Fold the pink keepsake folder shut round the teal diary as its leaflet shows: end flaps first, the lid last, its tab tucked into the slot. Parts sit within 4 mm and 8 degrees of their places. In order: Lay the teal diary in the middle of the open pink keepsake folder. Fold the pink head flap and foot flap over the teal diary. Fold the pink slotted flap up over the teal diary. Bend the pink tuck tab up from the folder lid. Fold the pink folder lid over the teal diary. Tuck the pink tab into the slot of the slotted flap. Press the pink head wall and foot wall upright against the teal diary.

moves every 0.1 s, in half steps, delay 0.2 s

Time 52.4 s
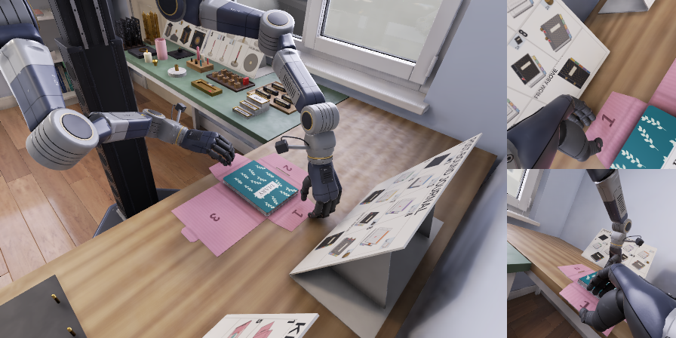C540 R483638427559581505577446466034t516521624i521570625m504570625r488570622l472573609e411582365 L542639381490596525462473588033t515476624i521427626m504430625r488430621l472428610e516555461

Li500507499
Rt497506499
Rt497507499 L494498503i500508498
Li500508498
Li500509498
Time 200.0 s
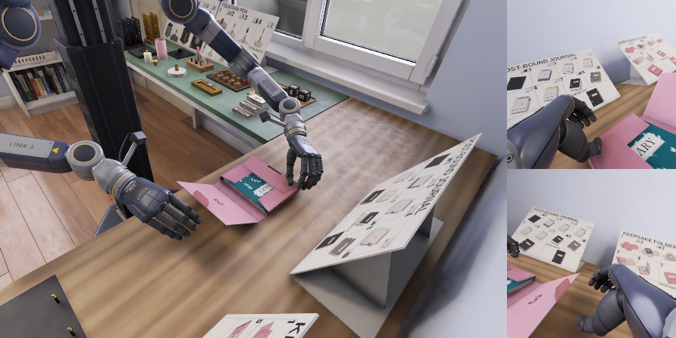C540 R467627355561579500560454435058t515510624i521583625m504583625r488583621l472585609e343589361 L534633395486579440456549575030t515475622i521430625m504430625r488429622l472427609e495595512

R548514552500502500500
R552506553 Lt493522502
R539506540e543522513
R517502520 Lt493521502
hold
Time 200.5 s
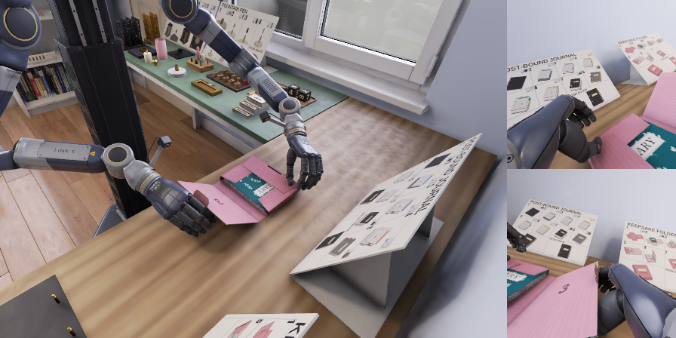C540 R476637367562579498554455429058t515510624i521583625m504583625r488583621l472585609e352605374 L534633395486579440456549575030t515474622i521430625m504430625r488429622l472427609e495595512

R501500499 Lt492522501
hold
hold
R526500514496490501500
R549498528490480502500
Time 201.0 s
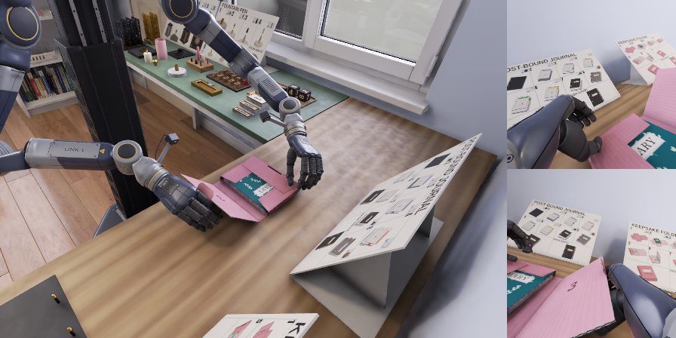C540 R478637369562579497554455429058t515510624i521583625m504583625r488583621l472585609e355606375 L534633395486579440456549575029t516474623i521430625m504430625r488429622l472427609e495595512

R556498532486474500500
R551498525486472500500
R538498515486472497500 Lt492523502
R528498508486470495500
R523498502486468495500
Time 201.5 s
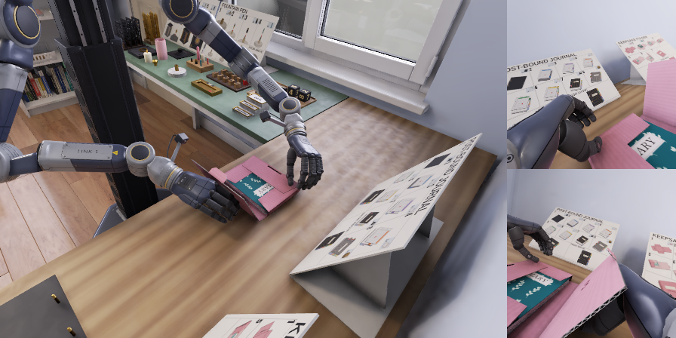C540 R489637375561579501566450444058t515510624i521583625m504583625r488583621l472585609e364604370 L534633395486579440456549575029t516474623i521430625m504430625r488429622l472427609e495595512

R523498502484466496500
R523498502486468495500
R524498501486468495500i500502501 Lt491524500
R523500502486468495500
R523500502486470495500i500503500
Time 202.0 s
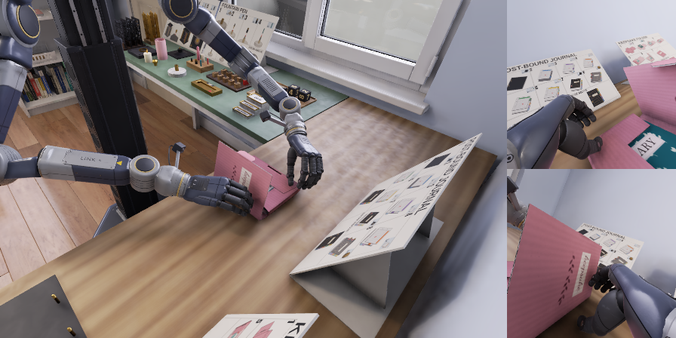C540 R496636377563577509576441474057t515510624i521581625m504583625r488583621l472585609e368601365 L534633395486579440456549575029t516474624i521430625m504430625r488429622l472427609e495595513

R520504508491482497500
R517508514497494500500i501502500 Lt491524499
R513506515i501501500 Lt491525499
R512504514500500500500
R509498508t501498501
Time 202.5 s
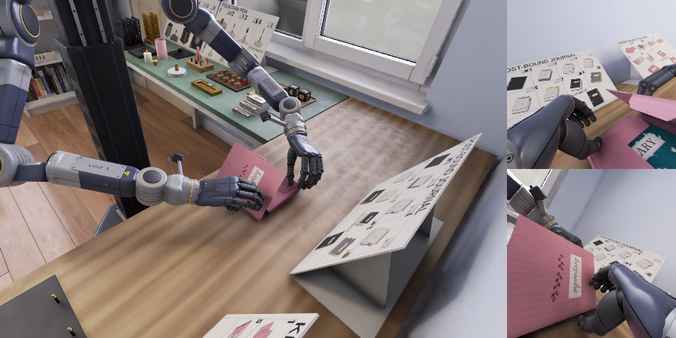C540 R501636378563576515577437495057t514511624i521584625m504583625r488583621l472585609e373601366 L534633395486579440456549575029t515474624i521430625m504430625r488429622l472427609e495595512

R507492507
R506488506t503500501
R504486507 Lt492524501
R506488508t503510500i500496500m500498500
R506488508t503519498i499491499m500495499r500495500l500495500 Lt492523501
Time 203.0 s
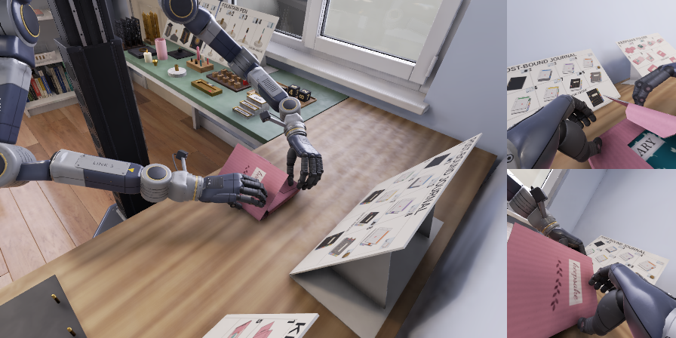C540 R503635380563576514577437496060t513508625i521584625m504583625r488583621l472585609e375600364 L534633395486579440456549575030t515475623i521430625m504430625r488429622l472427609e495595512

R504492507t504530495i499486498m500493498
Ri500490499m500495499
Rt503515498i500499500m500499500
R504498501t502484502i501512502m500506502r500505500l500505500
Rt501473503i500512501
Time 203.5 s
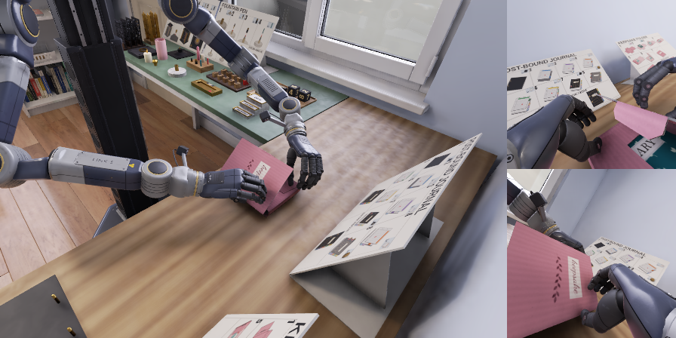C540 R503633381563576515578437496034t514525623i520571624m504576624r488579621l473580609e376598362 L534633395486579440456549575030t515475623i521430625m504430625r488429622l472427609e495595512

Rt502472502
Rt504479500m500502500 Lt492523501
Rt505486500
Rt506492499
Rt505497500
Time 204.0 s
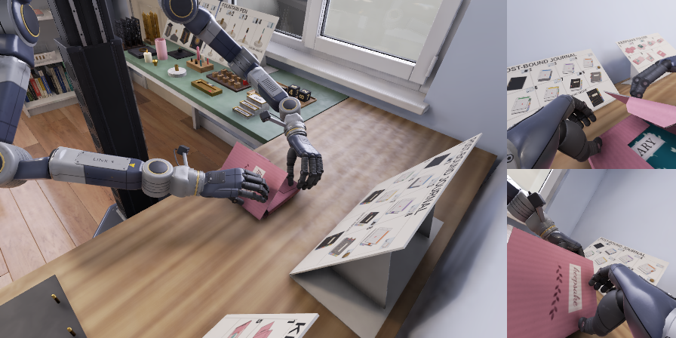C540 R504632381563576514577437496059t512508624i521583625m504582626r488583621l472585609e376597362 L534633395486579440456549575030t515475623i521430625m504430625r488429622l472427609e495595512

R506502506499498501500t505500500
R511500508497494503500t505502500i501500500
R514500511496492504500t505505501
R517504511494490506500t506508501 L496522499
R520506511493488507500t506511501
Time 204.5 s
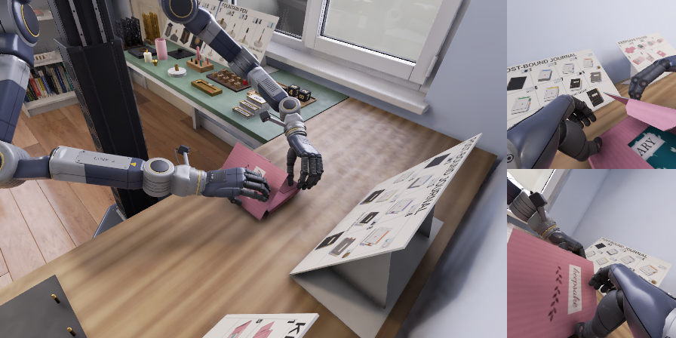C540 R504632381562577515578438498068t514500624i521583625m504583626r488583621l472585609e378595360 L534633395486579440456549575030t515474623i521430625m504430625r488429622l472427609e495595512

R521508512490486507500t506514500
R521510512490486507500t505516500 Lt494524501
R520512511492486506500t505517500i499500500
R514512508490488504500t504515500
R513514507492490503500t503516500
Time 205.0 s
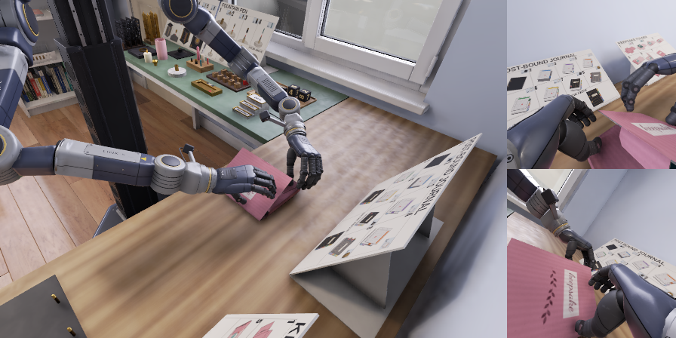C540 R508632383553583515583445513064t516504624i522583625m504583626r488583621l472585609e388582352 L534633395486579440456549575029t515474623i521430625m504430625r488429622l472427609e495595512

R513512507496494501500t502517500 Lt494524501
Rt501517500
R509512506t500518500 Lt495525501
Ri501500500
Rt500517499
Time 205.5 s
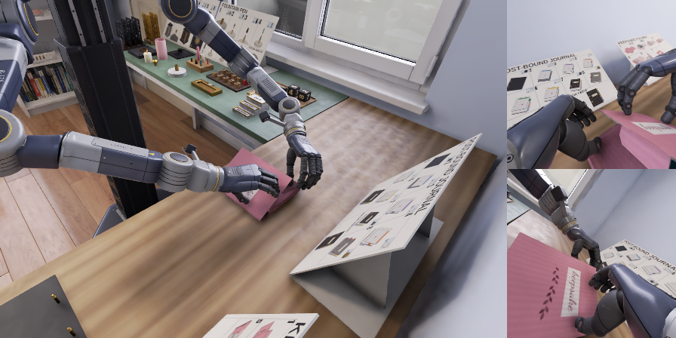C540 R509633383548587513584451523061t517507624i521583625m504583626r488583621l472585609e394575350 L534633395486579440456549575029t514474623i521430625m504430625r488429622l472427609e495596512

R500506503t500516499
R487500499t500516499 Lt495525501
R483502489 Lt495525501
R478508479500500500500t500501500e470518502
R477516478500500503500t499496501
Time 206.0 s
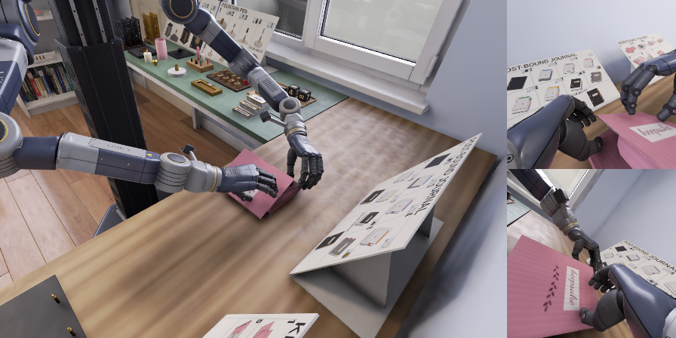C540 R508633383548587514584450523046t516522624i521583625m504583626r488583621l472585609e392576349 L535633395486579440456549575029t516474623i521430625m504430625r488429622l472427609e495595512

R480520480499500504500t499491501
R488518486499500504500t499488501 Lt492526501
R494512492499500504500t499490500i499500500
hold
Rt500497500 Lt492526500
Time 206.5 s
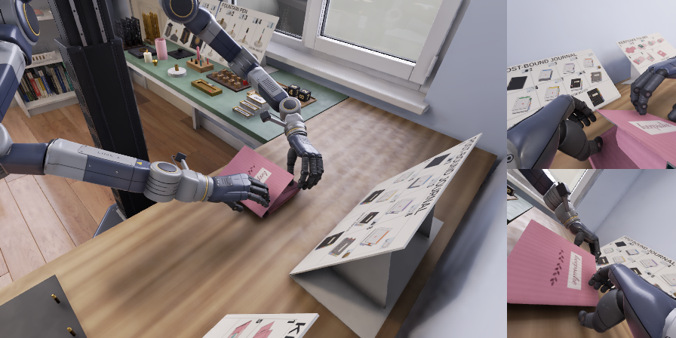C540 R502637378546588513585452523053t515515625i521583625m504583626r488583621l472585609e386578349 L535633395486579440456549575029t516474624i521430625m504430625r488429622l472427609e495595512

hold
Lt492526500
hold
Lt492526500
R501500501i500499501
R507498507503500494500 Lt491526500
R513498515504500487500
R513500515503500486500i501500500
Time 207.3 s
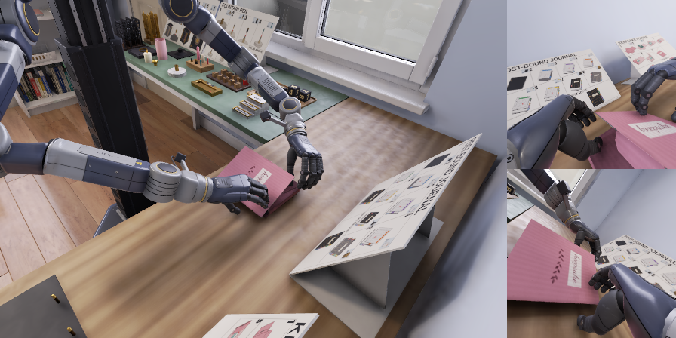C540 R502637378545588513585453523057t515511625i521583625m504583626r488583621l472585609e387578349 L535633395486579440456549575029t516474624i521430625m504430625r488429622l472427609e495595512

R513498513503500489500
R511498511
R510498510i500501500
R510496504
R510494504
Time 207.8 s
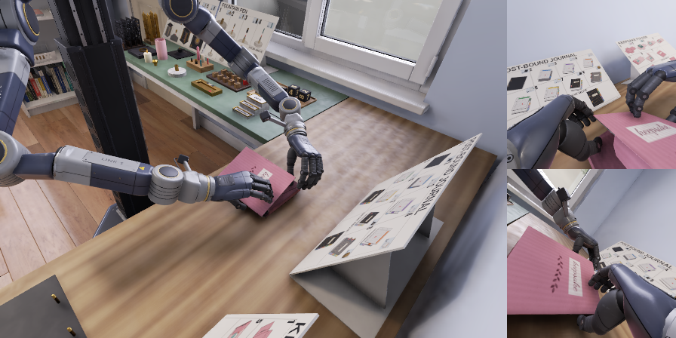C540 R506636382553583515580445522057t515511625i521582626m504583626r488583621l472585609e385588355 L534633395486579440456549575029t515474624i521430625m504430625r488429622l472427609e495595512

R510494504 Lt492527500
R510494507500500503500
R511496505499500504500t500504500
R511496505499500504500
R509498506499502504500t500506500
